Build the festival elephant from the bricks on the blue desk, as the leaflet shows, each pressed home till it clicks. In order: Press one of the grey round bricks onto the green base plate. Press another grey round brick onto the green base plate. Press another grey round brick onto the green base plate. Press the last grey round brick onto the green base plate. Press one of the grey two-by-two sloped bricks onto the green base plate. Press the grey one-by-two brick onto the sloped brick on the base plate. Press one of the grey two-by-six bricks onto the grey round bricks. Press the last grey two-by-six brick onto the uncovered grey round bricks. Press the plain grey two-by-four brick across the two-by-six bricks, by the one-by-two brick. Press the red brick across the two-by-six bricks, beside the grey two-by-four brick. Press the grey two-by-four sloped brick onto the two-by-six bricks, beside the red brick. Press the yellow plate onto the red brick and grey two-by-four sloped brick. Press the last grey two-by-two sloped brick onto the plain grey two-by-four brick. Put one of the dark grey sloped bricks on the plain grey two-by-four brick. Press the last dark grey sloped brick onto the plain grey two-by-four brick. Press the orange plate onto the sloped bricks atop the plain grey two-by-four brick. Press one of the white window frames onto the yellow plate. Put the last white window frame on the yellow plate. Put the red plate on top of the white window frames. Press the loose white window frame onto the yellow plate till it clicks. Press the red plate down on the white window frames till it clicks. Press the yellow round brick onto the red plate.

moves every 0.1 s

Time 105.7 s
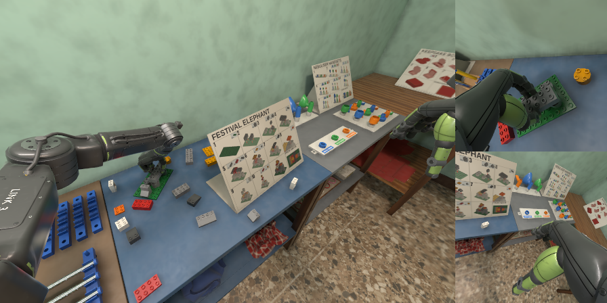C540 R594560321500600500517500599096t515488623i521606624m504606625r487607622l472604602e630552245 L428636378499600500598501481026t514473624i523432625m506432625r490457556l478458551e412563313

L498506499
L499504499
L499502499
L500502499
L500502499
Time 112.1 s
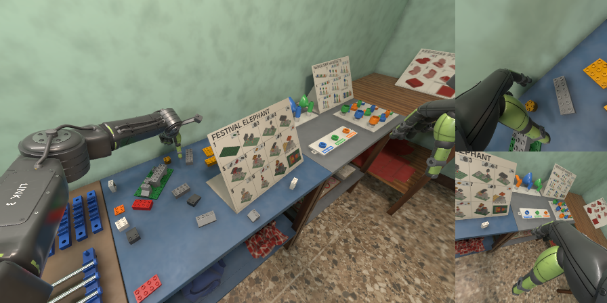C540 R594560321500600500517500599096t515488623i521606624m504606625r487607622l472604602e630552245 L445628403500600500541500409096t515512623i524395625m507394625r490460566l479461560e418561316

L515503515501519500500e514503504
L513505513501517500500e515508505
L511509511501514500500
L509513507500510500500
L505513504500506500500
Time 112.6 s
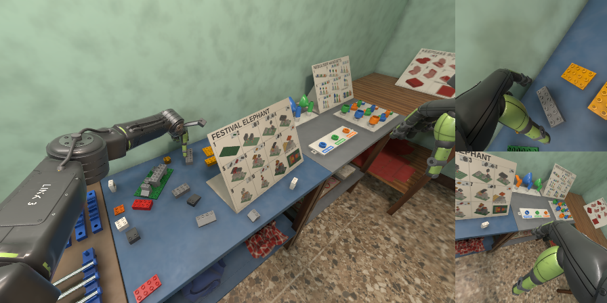C540 R594560320500600500517500599096t515488623i521606624m504606625r487607622l472604602e630552245 L452632410499600499514500401096t515512623i524395625m507394625r490460566l479461560e426565318

L501508501
hold
L499498499501500499500
hold
hold
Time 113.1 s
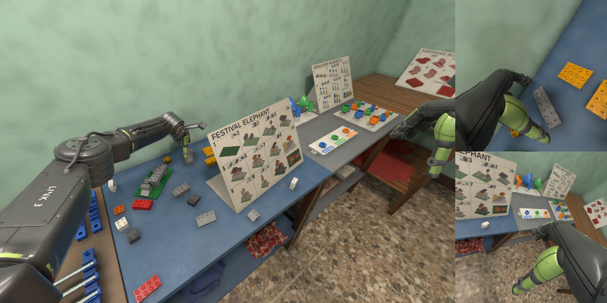C540 R594560320500600500517500599096t515488623i521606624m504606625r487607622l472604602e630552245 L452635411500600500512500401096t515512623i524395625m507394625r490460566l479461560e427567318

hold
hold
L500499498
hold
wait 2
L498506500
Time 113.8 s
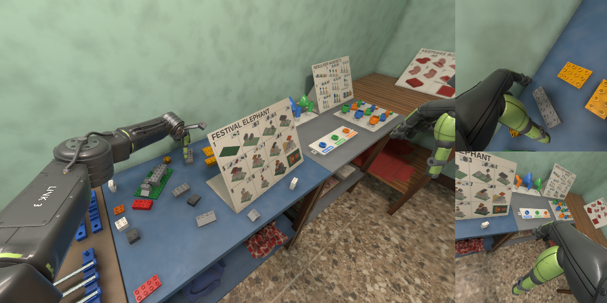C540 R594560320500600500517500599096t515488623i521606624m504606625r487607622l472604602e630552245 L452635411500600500512500401096t515512623i524395625m507394625r490460566l479461560e426567318

L498514501
L499519500
L499518499
L500513498
L499509498
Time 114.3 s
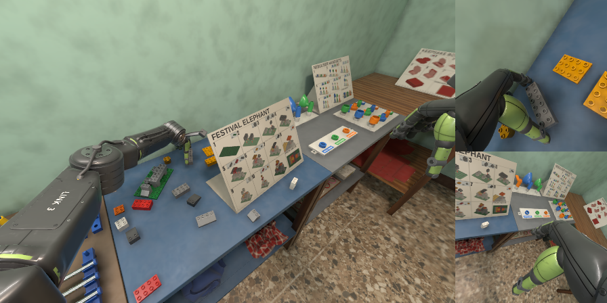C540 R593560320500600500517500599096t515488623i521606624m504606625r487607622l472604602e630552245 L452644411500600500512500401096t515512623i524395625m507394625r490460566l479461560e430572318

L499505499
L499503499
hold
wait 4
L499498498
hold
